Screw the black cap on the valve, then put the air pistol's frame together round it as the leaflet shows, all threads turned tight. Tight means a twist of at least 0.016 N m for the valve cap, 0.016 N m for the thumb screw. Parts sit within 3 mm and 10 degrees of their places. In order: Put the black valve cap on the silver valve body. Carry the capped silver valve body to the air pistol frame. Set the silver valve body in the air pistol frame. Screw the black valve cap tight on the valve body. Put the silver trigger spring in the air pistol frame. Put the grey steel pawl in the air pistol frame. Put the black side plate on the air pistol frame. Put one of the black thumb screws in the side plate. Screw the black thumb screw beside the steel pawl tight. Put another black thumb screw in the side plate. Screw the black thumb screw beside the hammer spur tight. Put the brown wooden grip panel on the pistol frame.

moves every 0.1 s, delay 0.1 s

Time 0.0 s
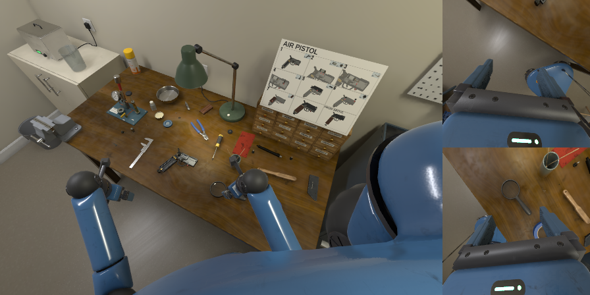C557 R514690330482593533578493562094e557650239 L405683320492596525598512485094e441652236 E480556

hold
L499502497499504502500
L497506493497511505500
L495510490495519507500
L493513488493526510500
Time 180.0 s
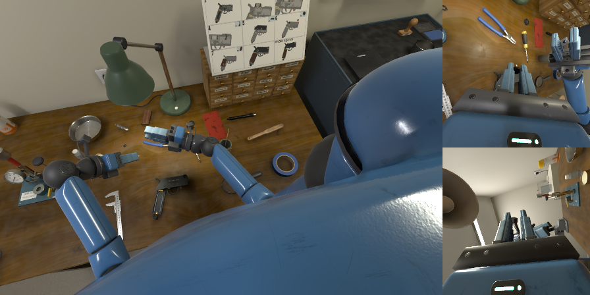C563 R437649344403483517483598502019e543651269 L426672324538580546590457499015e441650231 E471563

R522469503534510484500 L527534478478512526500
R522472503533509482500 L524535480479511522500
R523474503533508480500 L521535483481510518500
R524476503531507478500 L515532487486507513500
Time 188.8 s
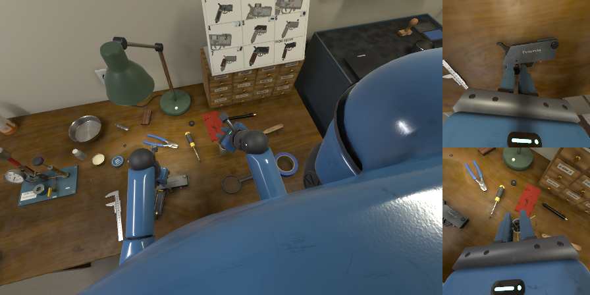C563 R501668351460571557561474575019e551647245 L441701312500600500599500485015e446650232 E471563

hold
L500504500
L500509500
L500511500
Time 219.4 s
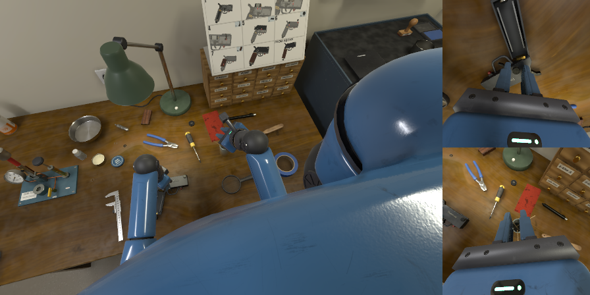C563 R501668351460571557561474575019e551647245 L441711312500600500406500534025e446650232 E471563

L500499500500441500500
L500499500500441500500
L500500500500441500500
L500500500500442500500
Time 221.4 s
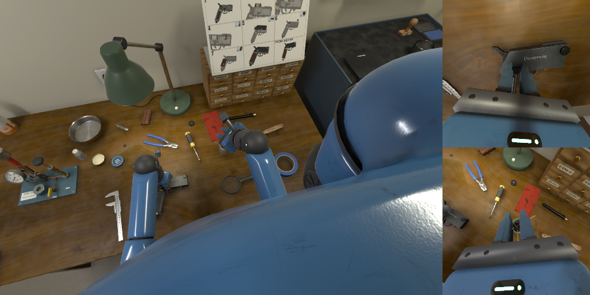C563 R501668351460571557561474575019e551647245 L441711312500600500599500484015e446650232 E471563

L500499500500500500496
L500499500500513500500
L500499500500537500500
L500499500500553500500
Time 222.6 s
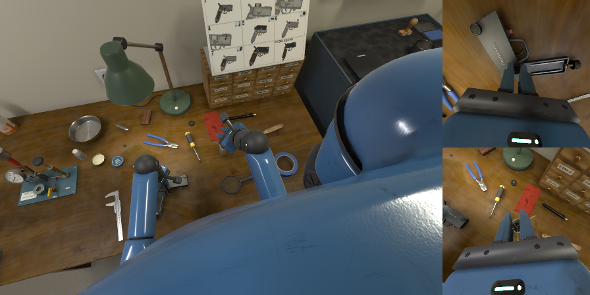C563 R501668351460571557561474575019e551647245 L441711312500600500450500413015e446650232 E471563

L500499500500559500500
L500499500500559500500
L500499500500559500500
L500499500500558500500
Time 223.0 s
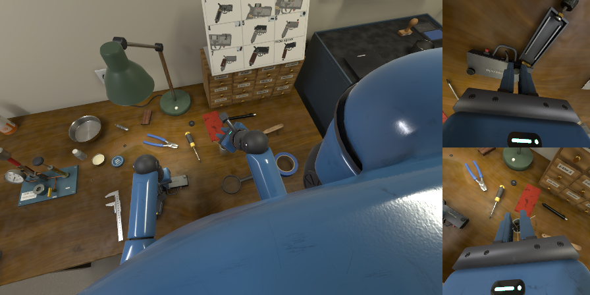C563 R501668351460571557561474575019e551647245 L441711312500600500401500486015e446650232 E471563

L500499500500558500500
L500499500500559500500
L500499500500559500500
L500499500500559500500
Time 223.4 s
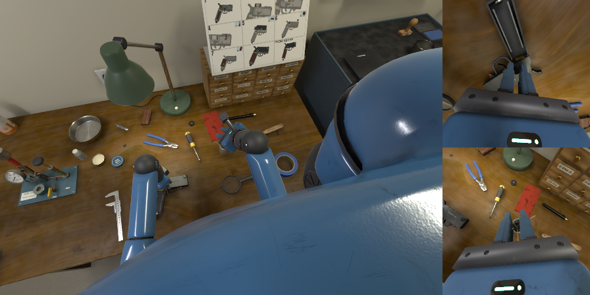C563 R501668351460571557561474575019e551647245 L441711312500600500435500576015e446650232 E471563

L500499500500558500500
L500499500500559500500
L500499500500559500500
L500499500500558500500
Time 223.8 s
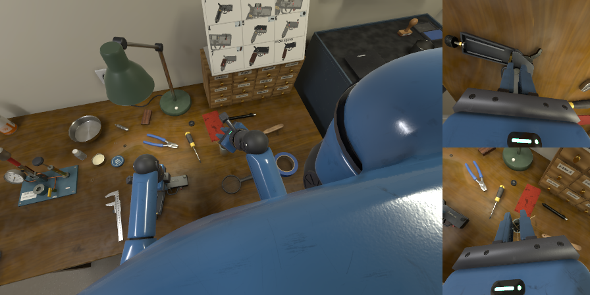C563 R501668351460571557561474575019e551647245 L441711312500600500519500598015e446650232 E471563

L500499500500559500500
L500499500500559500500
L500499500500558500500
L500499500500545500500
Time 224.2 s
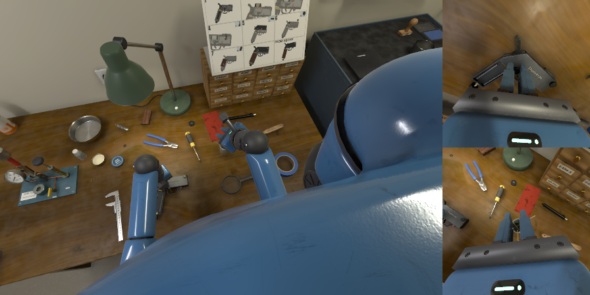C563 R501668351460571557561474575019e551647245 L441711312500600500583500556015e446650232 E471563

L500499500500522500500
hold
hold
hold
hold
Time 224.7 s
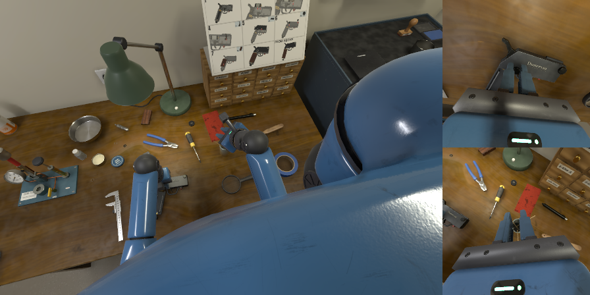C563 R501668351460571557561474575019e551647245 L441711312500600500596500528015e446650232 E471563

hold
hold
L500498500
hold
hold
L501499500500500500510
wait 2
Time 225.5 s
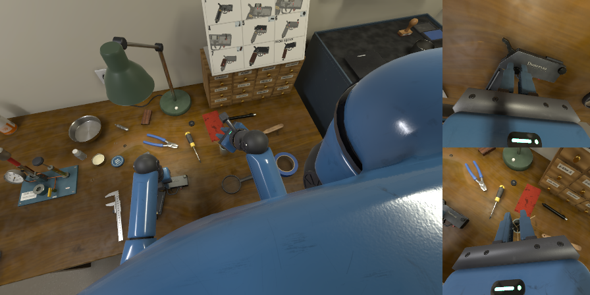C563 R501668351460571557561474575019e551647245 L441711312500600500596500528023e446650232 E471563

L500499499
L500500499500496500500
L500500500500475500500
L500500500500453500500
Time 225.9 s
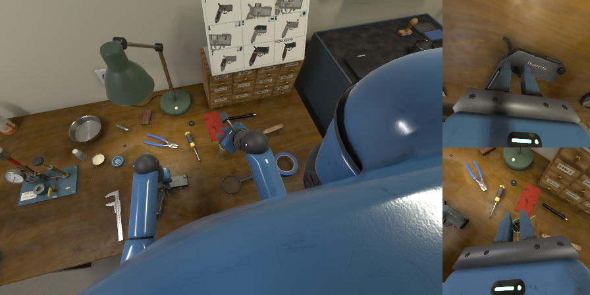C563 R501668351459571557561474575019e551647245 L441711312500600500593500536025e446650232 E471563

L500500500500443500500
L500500499500442500500
L500499500500442500500
L500499500500441500500
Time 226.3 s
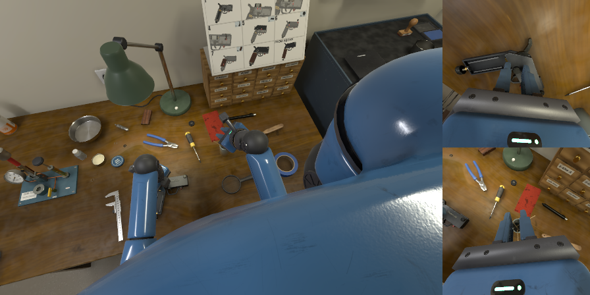C563 R501668351460571557561474575019e551647245 L441711312500600500535500594025e446650232 E471563

L500500500500441500500
L500500500500441500500
L500500500500441500500
L500500500500441500500
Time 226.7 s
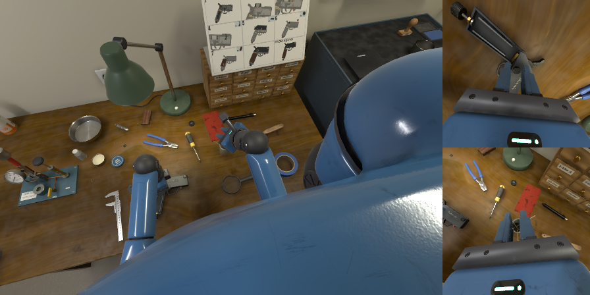C563 R501668351460571557561474575019e551647245 L441711312500600500438500579025e446650232 E471563

L500500499500441500500
L500500499500441500500
L500500500500442500500
L500500500500442500500
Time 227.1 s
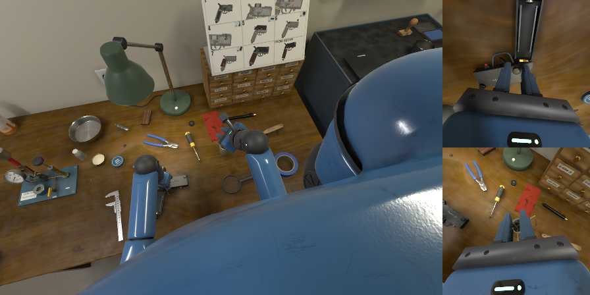C563 R501668351460571557561474575019e551647245 L441711312500600500400500501025e446650232 E471563

L500499500500441500500
L500499500500441500500
L500500500500441500500
L500500500500441499500
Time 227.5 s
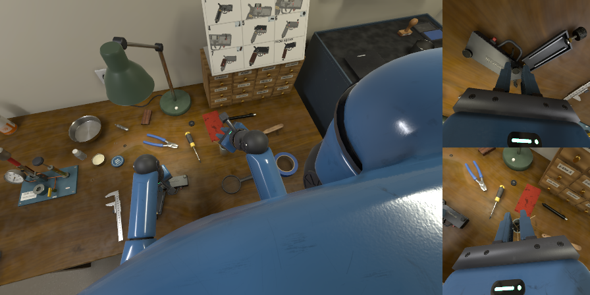C563 R501668351460571557561474575019e551647245 L441711312500600500437500422025e446650232 E471563

L500499500500442499500
L500499500500442500500
L500500500500441500500
L500500500500441500500
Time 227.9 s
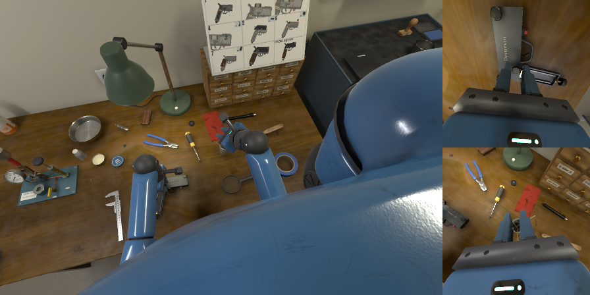C563 R501668351460571557561474575019e551647245 L441711312500600500521500402025e446650232 E471563

L500500500500441500500
L500500500500441500500
L500500500500442500500
L500500500500446500500
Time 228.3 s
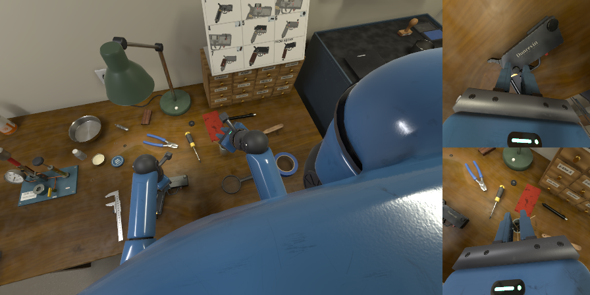C563 R501668351460571557561474575019e551647245 L441711312500600500590500456025e446650232 E471563

L500500500500466500500
L500500500500488500489
hold
hold
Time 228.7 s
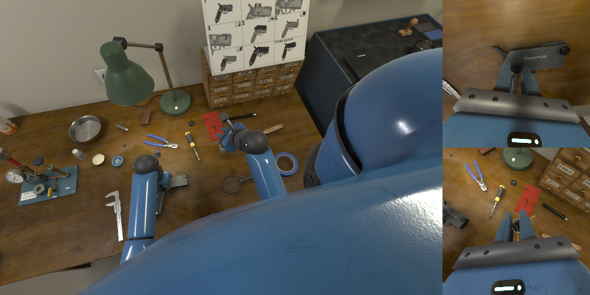C563 R501668351460571557561474575019e551647245 L441711312500600500599500485025e446650232 E471563

hold
hold
hold
L500499500500504500500
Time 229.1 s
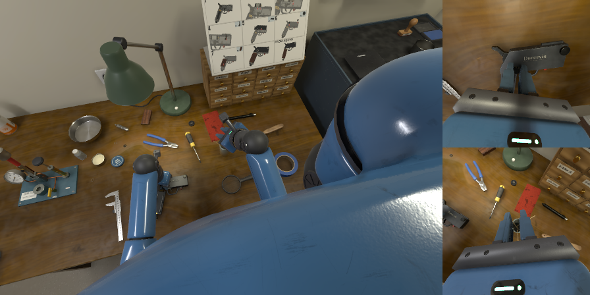C563 R501668351460571557561474575019e551647245 L441711312500600500599500485015e446650232 E471563

L500499499500525500500
L500499500500547500500
L500499500500557500500
L500499500500559500500
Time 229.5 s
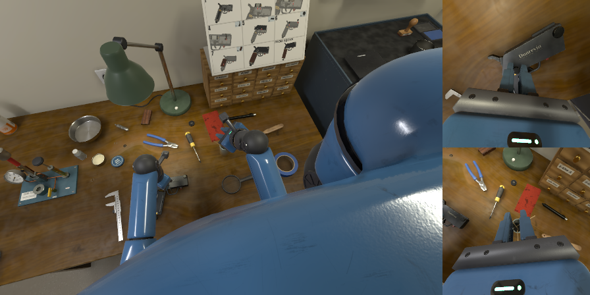C563 R501668351460571557561475575019e551647245 L441711312500600500580500441015e446650232 E471563

L501499500500559500500
L501499500500559500500
L500499500500558500500
L500499500500558500500
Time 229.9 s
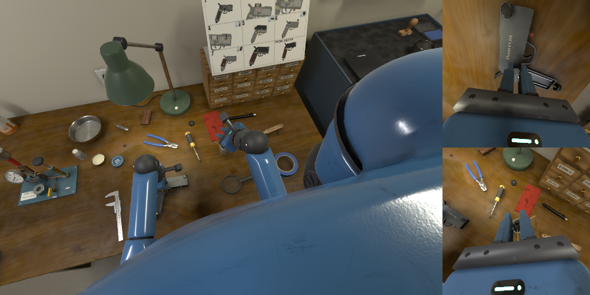C563 R501668351460571557561474575019e551647245 L441711312500600500492500400015e446650232 E471563

L500499500500559500500
L500499500500559500500
L500499499500559500500
L500499499500559500500
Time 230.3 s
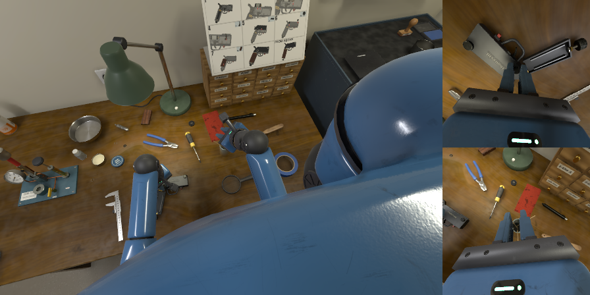C563 R501668351460571557561475575019e551647245 L441711312500600500424500435015e446650232 E471563

L500499500500558500500
L500499500500559500500
L500499500500559500500
L500499500500559500500
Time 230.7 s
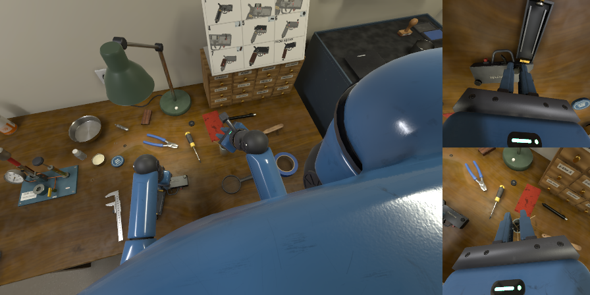C563 R501668351460571557561474575019e551647245 L441711312500600500402500519015e446650232 E471563

L500499500500558500500
L500499500500558500500
L500499500500559500500
L500499500500559500500
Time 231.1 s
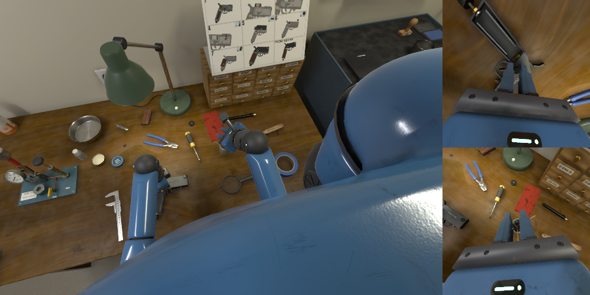C563 R501668351460571557561474575019e551647245 L441711312500600500464500593015e446650232 E471563

L500499500500559500500
L500499500500559500500
L500499500500559500500
L500499500500559500500
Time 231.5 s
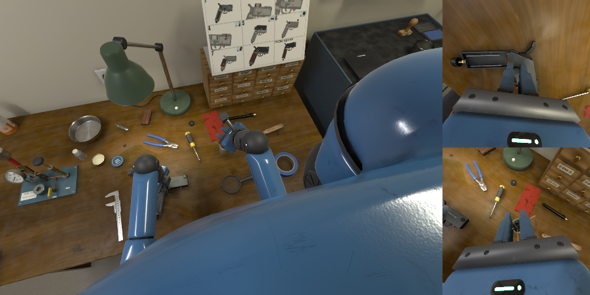C563 R501668351460571557561474575019e551647245 L441711312500600499551500586015e446650232 E471563

L500499500501558500500
L500499500501555500500
L500499500500534500500
hold
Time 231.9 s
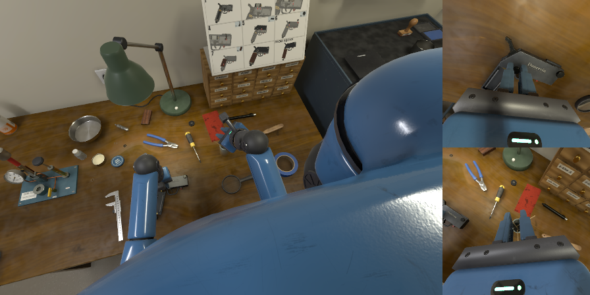C563 R501668351460571557561474575019e551647245 L441711312500600500595500530015e446650232 E471563

L500499500500502500500
hold
hold
L500499500500499500509
hold
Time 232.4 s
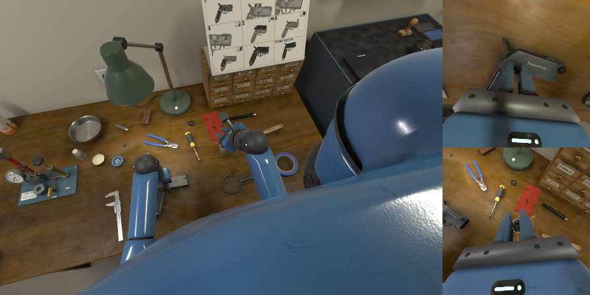C563 R501668351460571557561474575019e551647245 L441711312500600500596500528015e446650232 E471563

hold
hold
hold
hold
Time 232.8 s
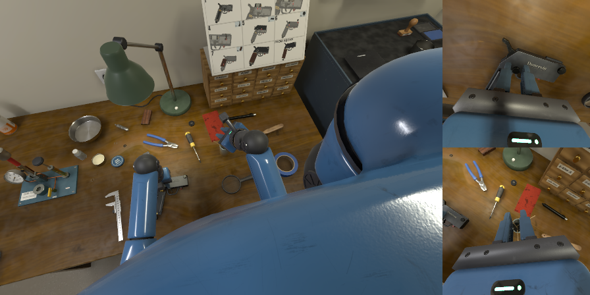C563 R501668351459571557561474575019e551647245 L441711312500600500596500529024e446650232 E471563

L500500500500497500500
L500500500500480500500
L500500500500462500500
L500500499500455500500
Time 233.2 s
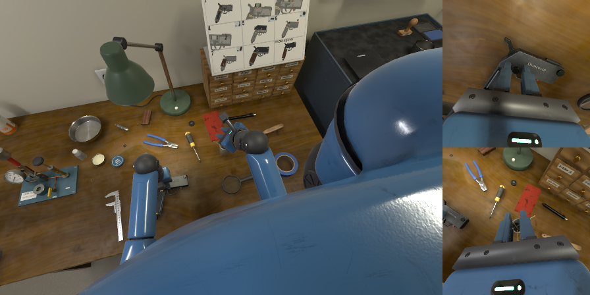C563 R501668351460571557561474575019e551647245 L441711312500600500588500548024e446650232 E471563

L500500499500453500500
L500500500500453500500
L500500500500453500500
L500500500500453500500
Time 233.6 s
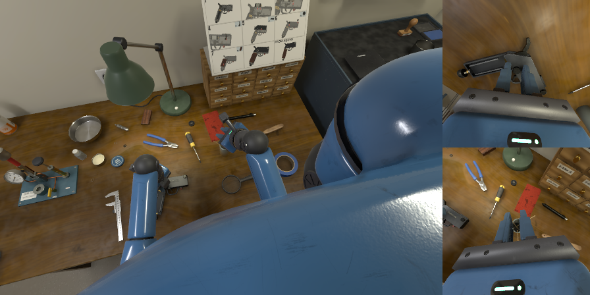C563 R501668351460571557561474575019e551647245 L441711312500600500534500594024e446650232 E471563

L500500500500453500500
L500500500500453500500
L500499500500456500500
L500499500500473500500
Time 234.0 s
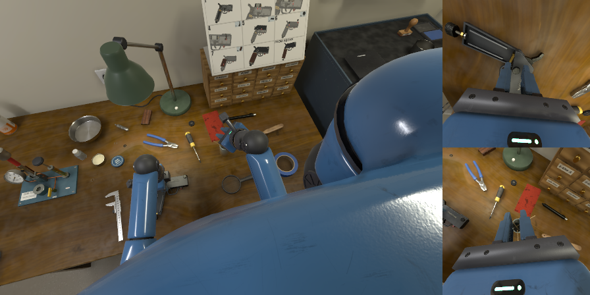C563 R501668351460571557561474575019e551647245 L441711312500600500472500596024e446650232 E471563

L500500500500491500500
hold
L500500500500500500500
L500499500500500500490
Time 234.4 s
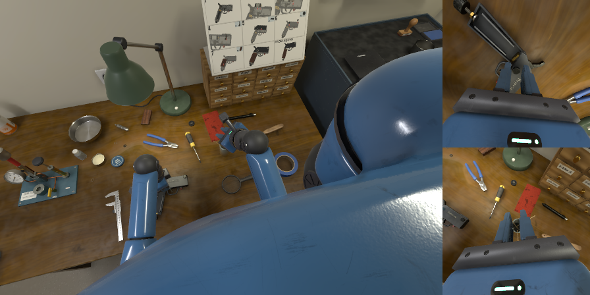C563 R501668351460571557561474575019e551647245 L441711312500600500450500587024e446650232 E471563

hold
hold
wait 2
L500500500500500500497
L500500500500503500500
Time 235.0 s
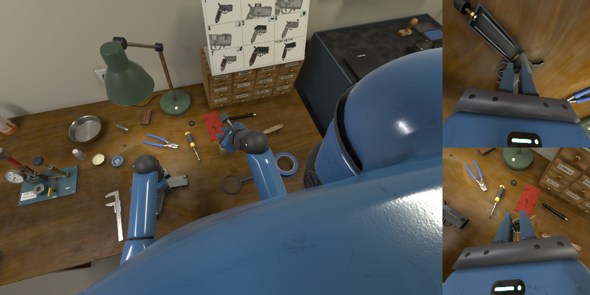C563 R501668351460571557561474575019e551647245 L441711312500600500450500587015e446650232 E471563

L500500500500520500500
L500500500500538500500
L500500500500546500500
L500500500500547500500
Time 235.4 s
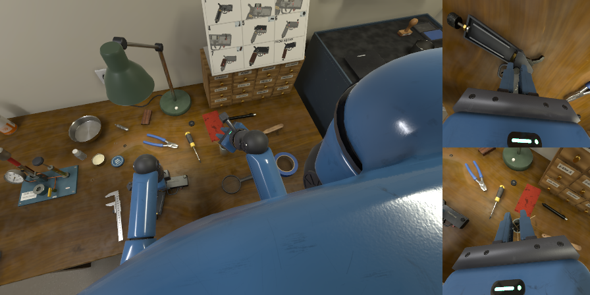C563 R501668351460571557561474575019e551647245 L441711312500600500487500599016e446650232 E471563

L500500500500547500500
L500500500500547500500
L500500500500547500500
L500500500500547500500
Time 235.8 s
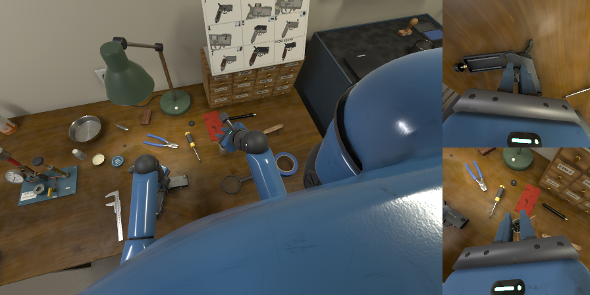C563 R501668351460571557561474575019e551647245 L441711312500600500555500583016e446650232 E471563

L500500500500548500500
L500500499500544500500
L500499499500527500500
hold
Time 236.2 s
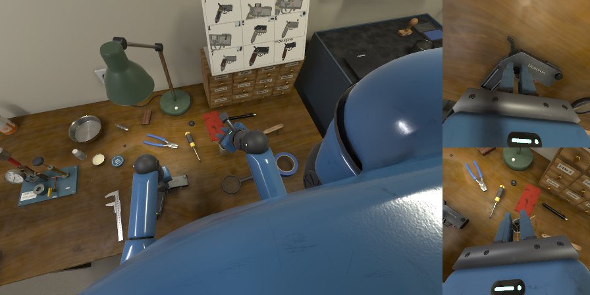C563 R501668351459571557561475575019e551647245 L441711312500600500595500532015e446650232 E471563

hold
L500500500500500500496
L500500500500500500508
hold
L500499500
L500499500500500500512
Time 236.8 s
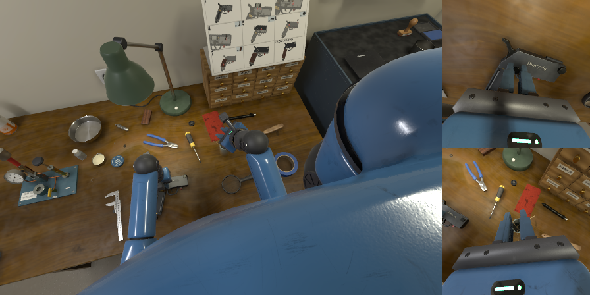C563 R501668351459571557561474575019e551647245 L441711312500600500596500529015e446650232 E471563

hold
hold
L500498499
L500496500
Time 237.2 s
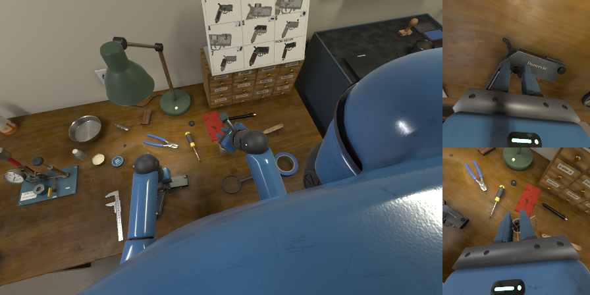C563 R501668351460571557561474575019e551647245 L441711312500600500596500529027e446650232 E471563

L500494500
L500491500500500500515
L500487500
L500485500
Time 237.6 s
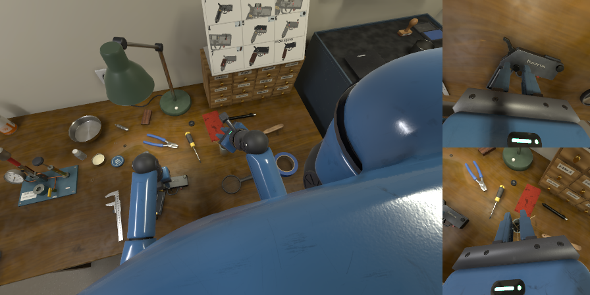C563 R501668351460571557561474575019e551647245 L441707312500600500596500529027e446650232 E471563

L500486500
L500490500
L500494500
hold
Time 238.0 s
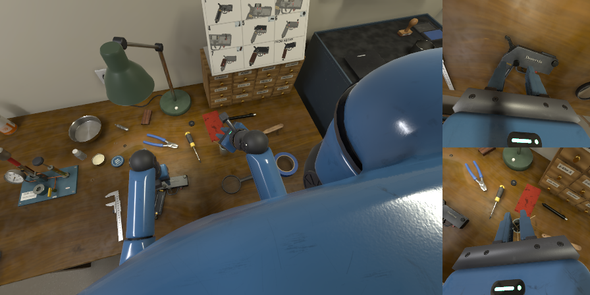C563 R501668351459571557561474575019e551647245 L441702312500600500596500529042e446650232 E471563

hold
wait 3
L500501500
hold
hold
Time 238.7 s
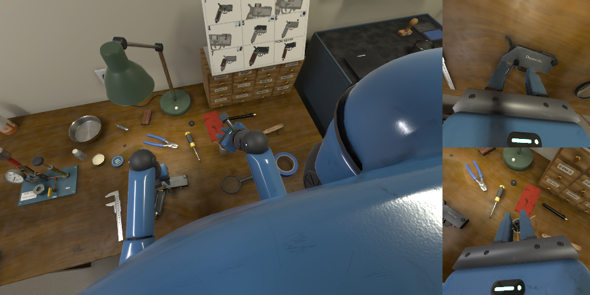C563 R501668351460571557561474575019e551647245 L441702312500600500596500529042e446650232 E471563

hold
R491499495500498500500 L500489500500499500500
R481498488500495500540 L500479500501495500500
R471497482500489499540 L498479499502483500500
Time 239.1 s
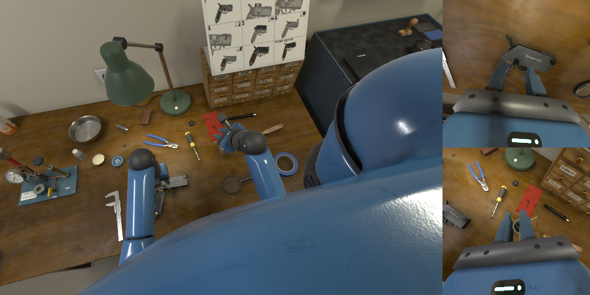C563 R497668349458571556558474577019e553647245 L441698312500600501595500532042e446650232 E471563

R464496478500485499540 L496483498503471501500
R461495476500483500540 L494485497505464501500
R462496476500483500540 L492487497506461500500
R467497480500487501533 L491489497506460499500
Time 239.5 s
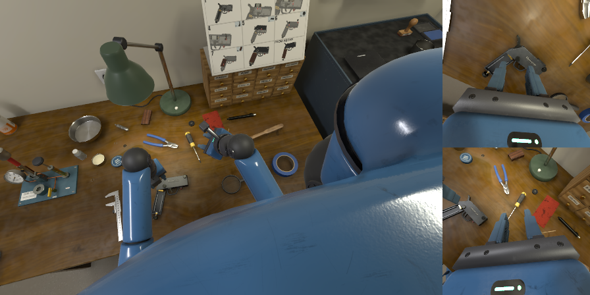C563 R480666339446572544538473589049e556648250 L438691311497600507567496574042e446650229 E471563

R475497484500492501500 L491491497506460498500
R486498491500496501500 L492492496506459497500
R495499497 L492492496506460497500
L491493497507460496500
